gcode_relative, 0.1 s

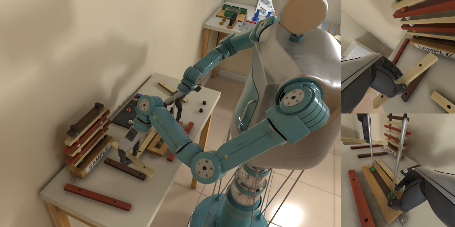R 392 -115 42, -13 49 -86, 97 26 0, 18, tips 15 23 125, 15 70 126, 6 44 68. L 518 170 95, -7 -10 -99, -58 -81 12, 17, tips 15 -31 123, 21 -62 125, 4 -63 125. Camera 353 841 892, 4 -76 -65, -99 -10 6

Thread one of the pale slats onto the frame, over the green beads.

T1 G91 G1 X11.0 Y-6.5 Z2.9 A0.0 B0.0 C-1.9 S19.2
T2 G91 G1 X-3.4 Y-10.5 Z9.9 A0.0 B0.0 C-4.0 S2.1
